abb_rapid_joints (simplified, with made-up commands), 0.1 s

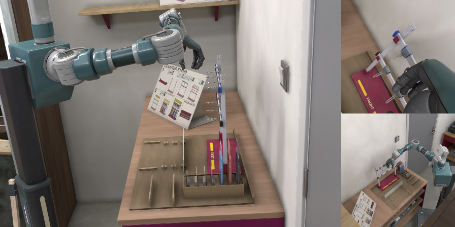R joints 103 45 -91 98 73 -84 65, 596 -154 433, -14 3 -99, 97 -20 -14, 34, tips 15 23 124, 21 69 125, 4 75 125, -12 75 122, -27 72 109. Torso joints 848. Base. Camera -526 -1498 903, 56 75 -36, 78 -62 -8
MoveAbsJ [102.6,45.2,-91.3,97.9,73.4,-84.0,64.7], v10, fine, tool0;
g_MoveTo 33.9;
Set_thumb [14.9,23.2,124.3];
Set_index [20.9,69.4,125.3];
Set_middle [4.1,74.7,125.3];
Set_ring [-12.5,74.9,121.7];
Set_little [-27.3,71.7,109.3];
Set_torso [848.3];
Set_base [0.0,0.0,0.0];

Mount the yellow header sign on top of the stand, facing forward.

MoveAbsJ [103.0,46.6,-91.2,101.5,76.2,-80.6,58.0], v150, fine, tool0;
g_MoveTo 27.1;
Set_thumb [14.9,25.2,124.3];
Set_index [20.9,66.3,125.3];
Set_middle [4.1,67.6,125.2];
Set_ring [-12.5,69.3,121.7];
Set_little [-27.3,68.9,109.3];
Set_torso [845.3];
Set_base [0.0,-0.1,0.0];
